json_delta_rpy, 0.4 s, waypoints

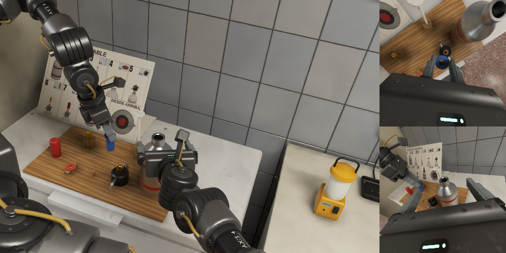R 504 -105 257, 56 78 -26, 81 -58 0, 110. L 480 90 193, 30 -12 -94, -38 -93 0, 32. Base. Camera -7 -607 842, 62 52 -58, 69 -72 10

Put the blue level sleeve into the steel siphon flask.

{"right": {"position": {"x": -0.3, "y": 0.3, "z": 0.1}}, "left": {"position": {"x": 56.9, "y": -79.0, "z": 96.9}, "rotation": {"roll": 0.0, "pitch": 0.1, "yaw": -6.1}, "grip": 0.25}}
